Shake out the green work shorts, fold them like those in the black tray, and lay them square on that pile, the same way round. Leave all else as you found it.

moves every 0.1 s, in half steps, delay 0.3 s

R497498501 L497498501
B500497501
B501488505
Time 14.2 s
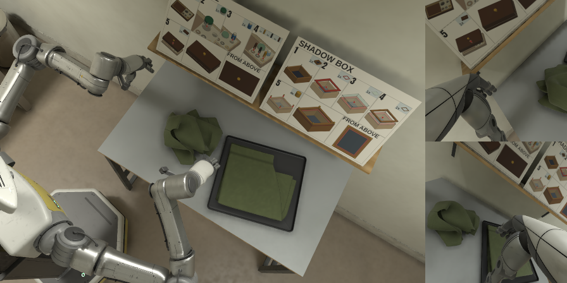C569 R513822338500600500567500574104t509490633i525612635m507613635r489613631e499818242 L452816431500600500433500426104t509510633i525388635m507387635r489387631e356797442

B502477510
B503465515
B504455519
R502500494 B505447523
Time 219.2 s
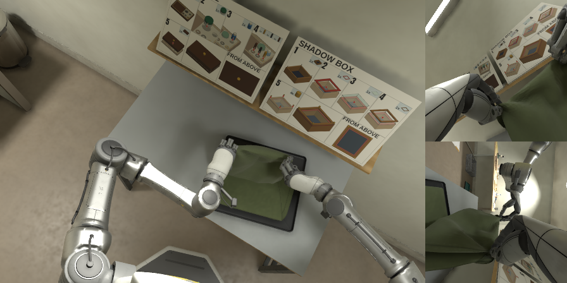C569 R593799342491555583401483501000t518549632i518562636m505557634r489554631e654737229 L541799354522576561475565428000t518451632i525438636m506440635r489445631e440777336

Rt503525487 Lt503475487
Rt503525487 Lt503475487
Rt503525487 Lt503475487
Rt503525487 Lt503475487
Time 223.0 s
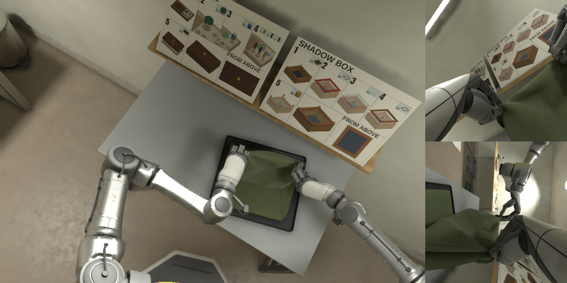C569 R600799338492555583401484501000t518549632i518562636m505557634r489554631e662737224 L548799349522576561475565428000t518451632i525438636m506440635r489445631e448777332

R502500520508504498500t503525487 L507502536507504496500t503475487
R502502520508506498500t503525487 L507500536507506496500t503475487e492484507
R502500520509506495500t503525487 L505500534508506498500t503475487e492482507
R502500520509504495500t503525487 L505500536508506498500t503475487e491488505
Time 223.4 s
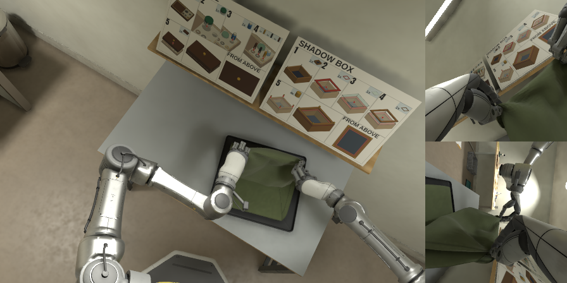C569 R601799340494552585401484502000t518549632i518562636m505557634r489554631e662738225 L550799354524574563474567431000t518451632i525438636m506440635r489445631e447776332

R503502522510504497500t503525487 L505502536507506496500t503475487e495492504
R502504525510506497500t503525487 L508504537507506496500t503475487e497492503
R502506527510508497500t503525487 L508506539509506495500t503475487e499494503
R501508529510508497500t503525487 L507510542509506495500t503475487e498498501
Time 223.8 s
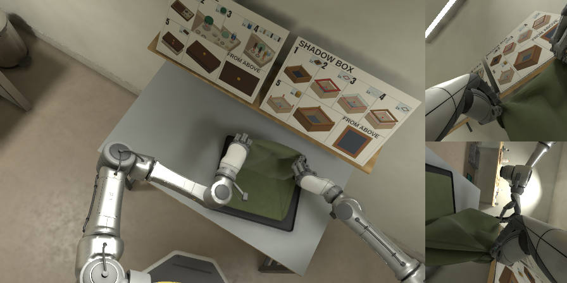C569 R603800345498547588401487505000t518549632i518562636m505557634r489554631e662739229 L552799362528570566472571435000t518451632i525438636m506440635r489445631e445774333

R501514529511508494500t503525487 L505514542509506495500t503475487
R501516529511508494500t503525487 L504516541509506495500t503475487
R500518527511508496500t503525487 L506518538509506495500t503475487e506502500
R502522527511506496500t503525487 L505522534507506496500t503475487e508502499
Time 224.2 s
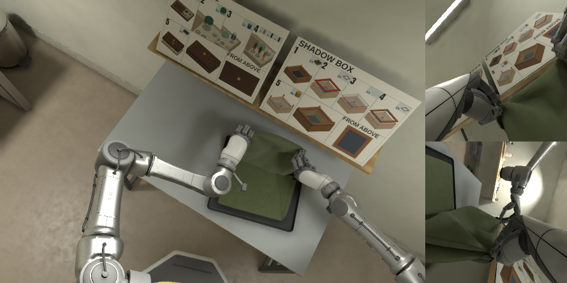C569 R604802352503541591401488509000t518549632i518562636m505557634r489554631e661743233 L554801372532565568472576441000t518451632i525438636m506440635r489445631e444773334

R503528524509506495500t503525487 L505526530505504496500t503475487e511508496
R505530522509504495500t503525487 L503530524506502498500t503475487e513514494
R502530520509502495500t503525487 L501530523506502498500t503475487e515514495
R501528516508502498500t503525487 L502526518t503475487
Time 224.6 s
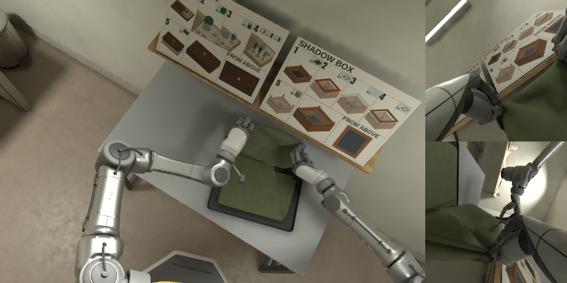C569 R605807359509533594401490513000t518549632i518562636m505557634r489554631e659751239 L557806381538560571472580447000t518451632i525438636m506440635r489445631e446774333

R501518516t503525487 L501518516t503475487
R502512512504500499500t503525487 L500512513t503475487
R501508510t503525487 L499508511t503475487
R498506507t503525487 L500504506t503475487
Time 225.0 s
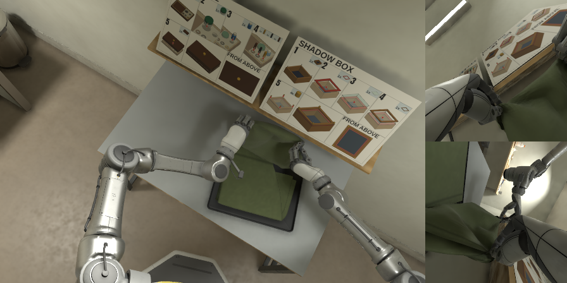C569 R606813364512528595401492514000t518549632i518562636m505557634r489554631e657760239 L558812386539557572472582450000t518451632i525438636m506440635r489445631e448776332

Rt503525487 Lt503475487
Rt503525487 Lt503475487
Rt503525487 Lt503475487
Rt503525487 Lt503475487
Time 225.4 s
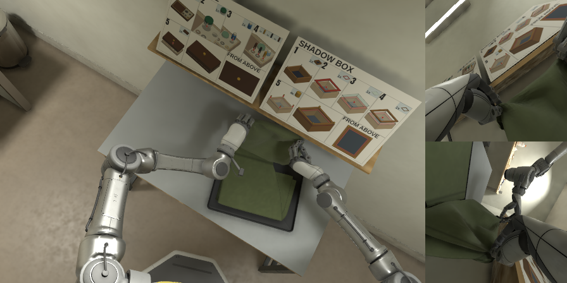C569 R607815367511527596401492514000t518549632i518562636m505557634r489554631e655767239 L558815389539557572472582450000t518451632i525438636m506440635r489445631e449777332

Rt503525487 Lt503475487
Rt503525487 Lt502475487
R497494497t503525487 Lt502475487
Rt503525487 Lt502475487
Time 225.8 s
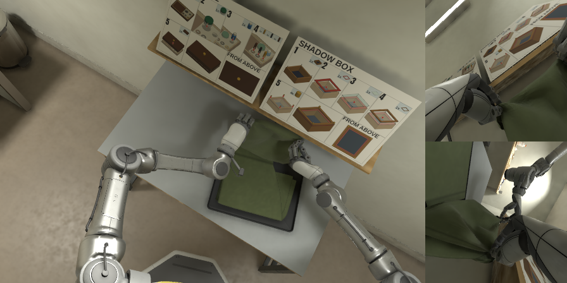C569 R607815367512527596401492514000t518549632i518562636m505557634r489554631e655767239 L559815389539557572472582450000t518451632i525438636m506440635r489445631e449777332

Rt503525487 Lt502475487
Rt503525487 Lt502475487
Rt503525487 Lt502475487
Rt503525487 Lt502475487
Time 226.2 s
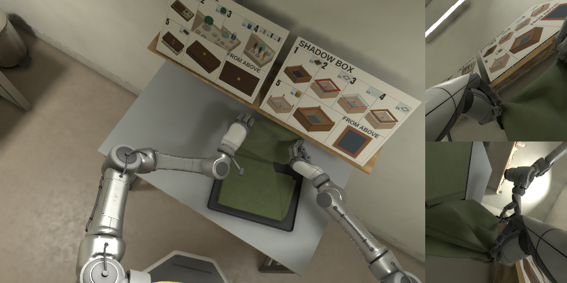C569 R607815367512527596401492514000t518549632i518562636m505557634r489554631e655767239 L559815389539557572472582450000t518451632i525438636m506440635r489445631e449777332

Rt503525487 Lt502475487
Rt503525487 Lt502475487
Rt503525487 Lt502475487
Rt503525487 Lt502475487
Rt503525487 Lt502475487
R489492497505502496500t503525487 L491494499501500497500t502475487
R480488496509502495500t503525487 L481488500503500497500t502475487
R475486495513502494500t503525487 L475482502503500497500t502475487
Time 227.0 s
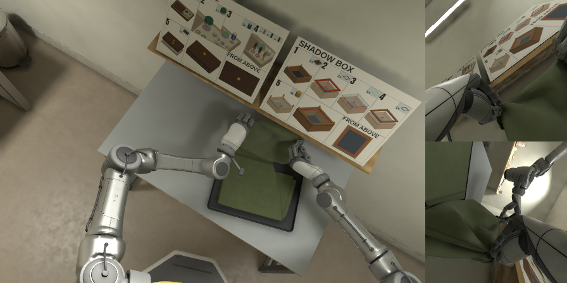C569 R607815367512527596401492514000t518549632i518562636m505557634r489554631e655767239 L559815389539557572472582450000t518451632i525438636m506440635r489445631e449777332

R475486495513502494500t503525487 L478480503504500499500t503475487
R476484497513502494500t503525487 L482480502504500499500t503475487
R480482498513504494500t503525487 L484478501504500499500t502475487e489486506
R482480497511502494500t503525487 L484478503503500497500t502475487e489484506
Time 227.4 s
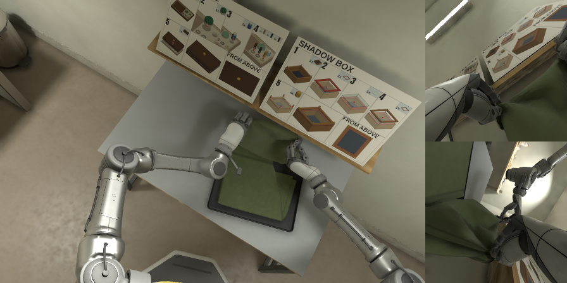C569 R604813366513521597401494515000t518549632i518562636m505557634r489554631e656765241 L556813389540556573473583451000t518451632i525438636m506440635r489445631e446777332

R485480499511502494500t503525487 L486476502t502475487
R489484499t503525487 L490482501502500499500t502475487
Rt503525487 L494490500t502475487
R495496497502500499500t503525487 Lt502475487
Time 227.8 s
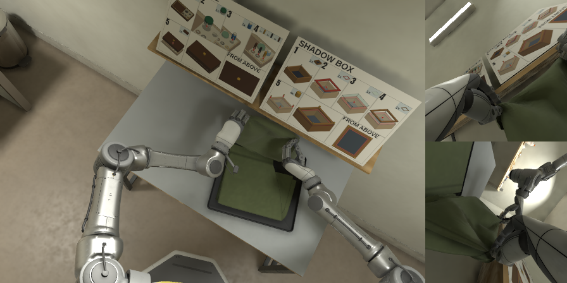C569 R600809366516511598401497516000t518549632i518562636m505557634r489554631e655764243 L553809390541554574475584453000t518451632i525438636m506440635r489445631e443774333

Rt503525487 Lt502475487
Rt503525487 Lt502475487
Rt503525487 Lt502475487
Rt503525487 Lt502475487
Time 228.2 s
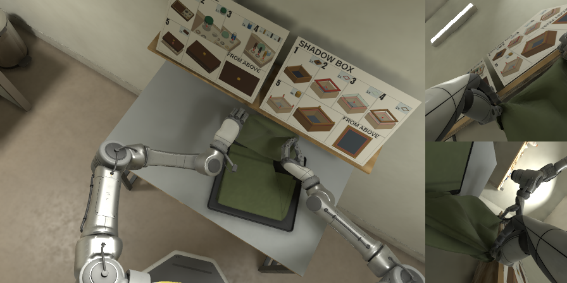C569 R599808366517509598401498517000t518549632i518562636m505557634r489554631e655763243 L552807391541553574474585453000t518451632i525438636m506440635r489445631e442773333

Rt503525487 Lt502475487
Rt503525487 Lt502475487
Rt503525487 Lt502475487
Rt503525487 Lt502475487
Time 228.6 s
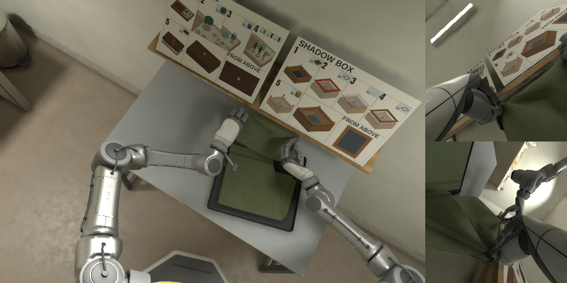C569 R599808366517508598401498517000t518549632i518562636m505557634r489554631e655764243 L552807391541553574474585453000t518451632i525438636m506440635r489445631e442773333

Rt503525487 Lt502475487
Rt503525487 Lt502475487
Rt503525487 Lt502475487
Rt503525487 Lt502475487
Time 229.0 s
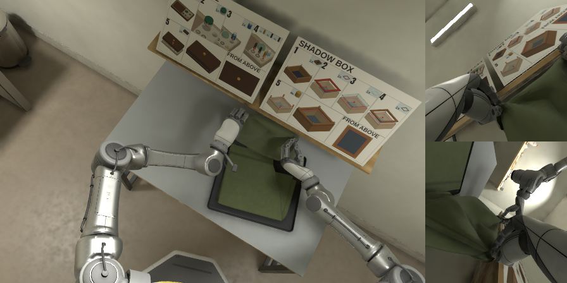C569 R599808366517508598401498517000t518549632i518562636m505557634r489554631e655764243 L552807391541553574474585453000t518451632i525438636m506440635r489445631e442773333

Rt503525487 Lt502475487
Rt503525487 Lt502475487
R497500499504500499500t503525487 L497500499t502475487
R499510503511498494500t503525487 L497508499502498499500t502475487
R501518504515498493500t503525487 L499516498504496499500t502475487
R504518507518500492500t503525487e473578481 L499516498503494497500t502475487
R506516511518500492500t503525487e471570488 L500514500501494497500t502475487
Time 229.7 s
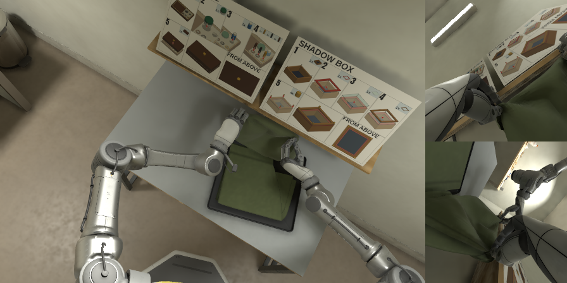C569 R599809367516506598401498517000t518549632i518562636m505557634r489554631e655765243 L552808391541553574474585453000t518451632i525438636m506440635r489445631e442773333

R507514515515498493500t503525487e473554502 L498514501502494499500t502475487
R505510517513496494500t503525487e480530517 L497512503502494499500t502475487
R502510520511496494500t503525487e487510531 L499508503502492499500t502475487
R503506524511496494500t503525487e492496540 L499504503502492499500t502475487m500509496
